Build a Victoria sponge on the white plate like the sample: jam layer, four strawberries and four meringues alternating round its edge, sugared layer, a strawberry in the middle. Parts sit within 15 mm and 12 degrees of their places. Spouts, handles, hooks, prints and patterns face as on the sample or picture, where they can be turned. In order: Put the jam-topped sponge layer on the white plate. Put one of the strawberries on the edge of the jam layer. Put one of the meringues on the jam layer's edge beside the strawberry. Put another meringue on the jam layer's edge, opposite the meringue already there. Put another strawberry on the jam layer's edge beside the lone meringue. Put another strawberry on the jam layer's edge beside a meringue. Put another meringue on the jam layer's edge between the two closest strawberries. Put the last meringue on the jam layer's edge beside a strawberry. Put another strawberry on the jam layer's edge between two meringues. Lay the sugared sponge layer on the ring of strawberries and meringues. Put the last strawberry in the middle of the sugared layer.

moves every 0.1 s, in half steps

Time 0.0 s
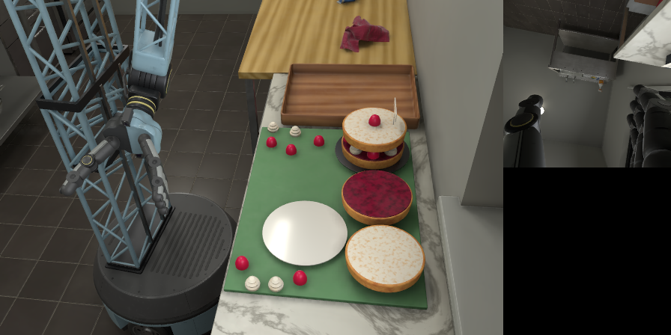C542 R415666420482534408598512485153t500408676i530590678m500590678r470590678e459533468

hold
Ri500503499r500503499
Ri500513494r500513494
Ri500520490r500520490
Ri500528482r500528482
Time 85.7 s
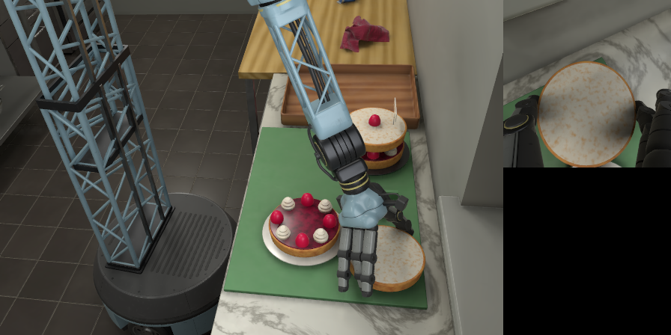C542 R548725418535587466434497425153t500407675i530618662m500592676r470618662e479565478

Rt500513505i500492506m500479507r500492506
Ri500492506r500492505
Ri500492505r500492505
Rt500513505i500492505m500477507r500492505
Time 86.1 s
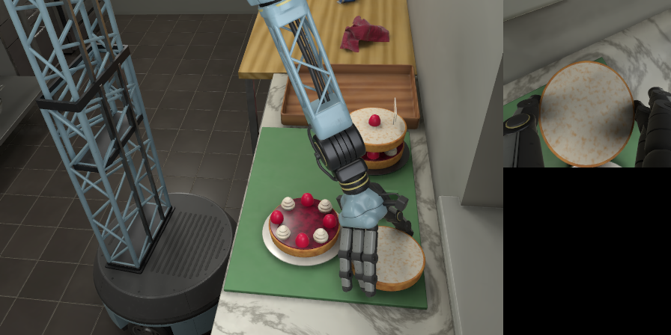C542 R548725418535587466434497425153t500410676i530609669m500590678r470609669e479565478

Rt500516506i500493504m500471508r500492505
Rt500517505i500492504m500471507r500492505
R500500500r500492504
R500498500t500515505i500494503r500493504
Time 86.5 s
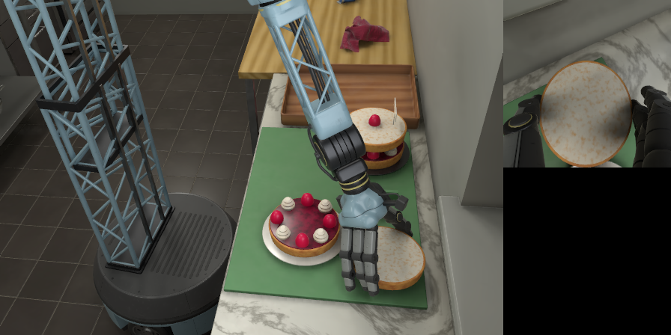C542 R548725418535587466434497425148t500413677i530600674m500584679r470599674e479565478

R500496500i500494503r500494503
R500494500t500514505
hold
hold
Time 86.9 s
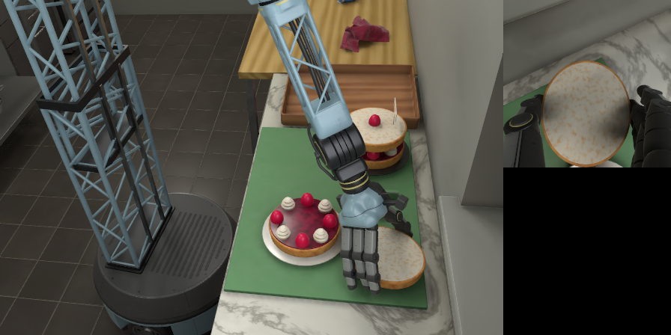C542 R548724418535587466434498425144t500415678i530595676m500582680r470595676e479564478

hold
R500486500
R499474502
R494460505
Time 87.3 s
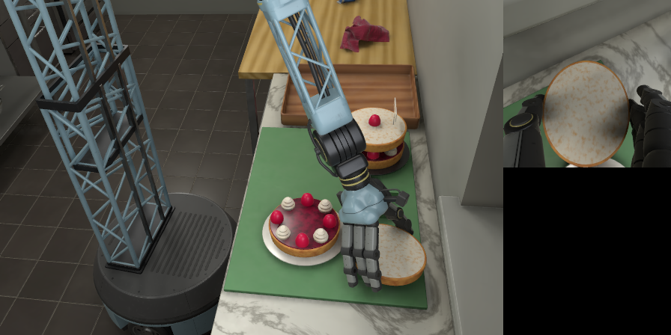C542 R548721418535587466434498425140t500416678i530595676m500579681r470595676e479562478

R484452511
R471442518t500513503
R454442528
R437454541502502501500e470432487
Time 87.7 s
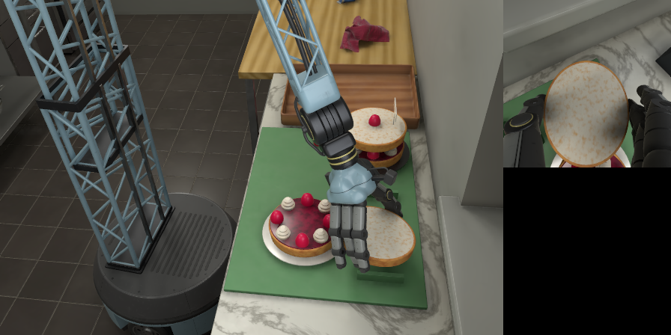C542 R541710423535587466434497425136t500419679i530595676m500578681r470595676e474548476

R424468551
R420482557t500510502m500481503
R417492555
R418498553500500500500
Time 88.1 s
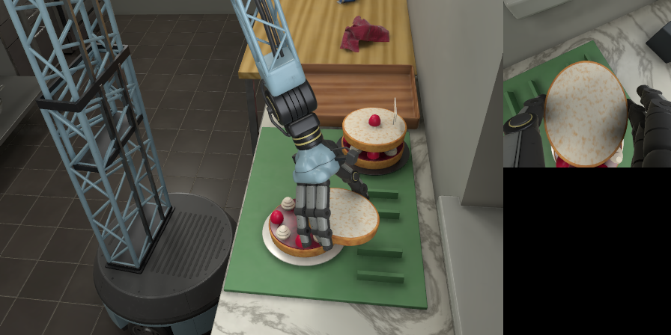C542 R523706435535587466433497425132t500420679i530595676m500575682r470595676e465538471

R422502554t500511502m500482502
R432504547
R443506540502502501500
R456510529t500512502m500483502
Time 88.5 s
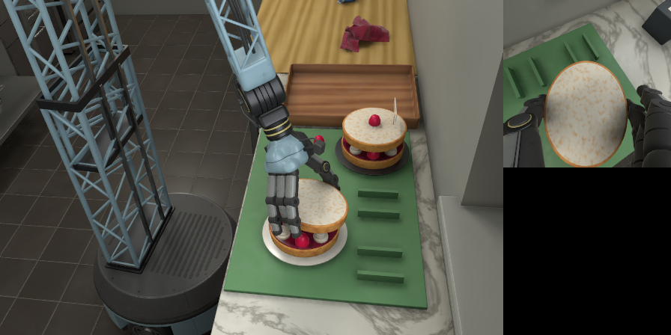C542 R510708444534587465433497426130t500421679i530595676m500574681r470595676e456536466

R470514520
R486512509
R495508504
R499504502t500512502m500482502
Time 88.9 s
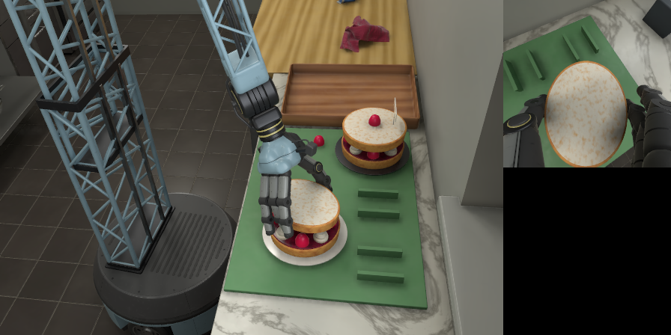C542 R507710446534588466433497426128t500422679i530595676m500573681r470595676e455538464

hold
hold
hold
R503506500t500506501m500491501
R504514501t500499500m500501500
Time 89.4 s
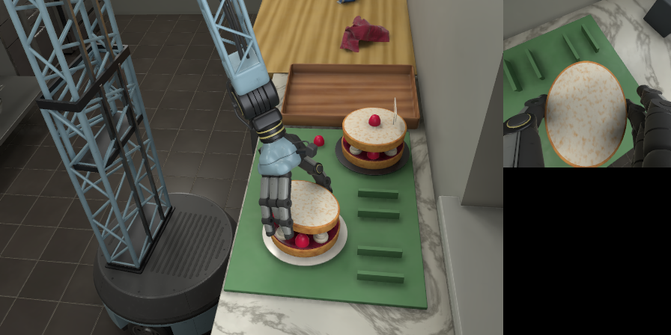C542 R507711446534588466433497426127t500423679i530595676m500573681r470595676e455539464

R503512500
R501506498t500499500
Rt500499501m500500501
Rt500499501m500500501
